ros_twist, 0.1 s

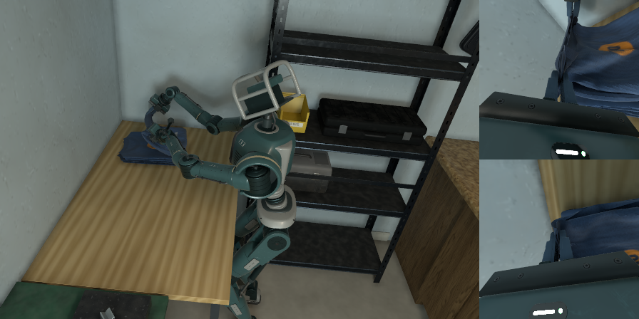R 655 -543 974, 66 -8 -75, -75 -7 -65, 5. L 594 -317 999, 63 -72 -30, -55 -15 -82, 7. Base. Camera 136 1404 2025, -1 -83 -55, -99 -5 9

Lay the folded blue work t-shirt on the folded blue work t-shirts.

right_twist: {linear: {x: 0.000, y: 0.000, z: 0.000}, angular: {x: 0.00, y: 0.00, z: 0.00}}
right_gripper: {position: 0.002}
left_twist: {linear: {x: 0.000, y: 0.000, z: 0.000}, angular: {x: 0.00, y: 0.00, z: 0.00}}
left_gripper: {position: 0.004}
cmd_vel: {linear: {x: 0.000, y: 0.000}, angular: {z: 0.00}}
